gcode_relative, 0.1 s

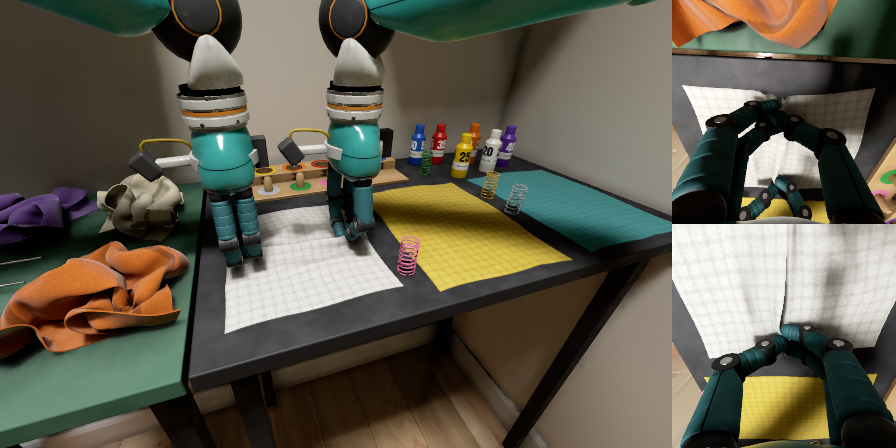R 518 -61 16, 0 1 -100, 98 21 0, 0, tips 0 -4 140, 12 4 144, -12 7 143. L 494 73 17, 0 -1 -100, 98 21 0, 0, tips 0 -5 139, 12 -13 145, -12 -3 144. Base. Head -6 31. Camera 192 -9 230, 85 -9 -52, -10 -99 0

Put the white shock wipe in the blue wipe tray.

T1 G91 G1 X-0.1 Y0.3 Z1.1
T2 G91 G1 X-0.5 Y0.1 Z1.0
